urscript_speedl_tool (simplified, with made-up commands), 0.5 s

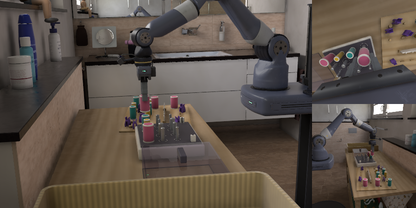R -53 302 1403, 0 100 0, -10 0 99, 37. Base. Camera 1256, -1 23 97, 100 3 0

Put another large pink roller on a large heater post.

speedl(in_tool([0.000, 0.001, 0.019, 0.00, 0.00, 0.00]), a=5)
rq_move(184)
set_base([0.000, 0.000, 0.000])
